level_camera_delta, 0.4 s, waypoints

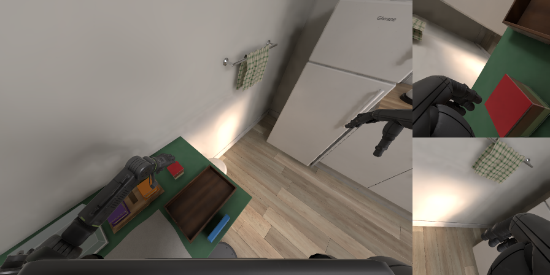R 426 282 245, 0 100 0, 0 0 100, 81, tips 13 -10 103, 18 89 104, 3 90 105, -11 90 102, -24 88 86. L -204 618 344, -22 95 23, -73 0 -69, 81, tips 12 8 104, 18 -87 105, 3 -87 106, -11 -88 102, -23 -85 87. Base. Head 0 49. Camera 720, 0 75 66, 100 0 0

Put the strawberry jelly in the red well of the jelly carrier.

R500500499500500500500 L532508524501501500499t500500500i500499500m500500500r500501500l500498499 B500500500
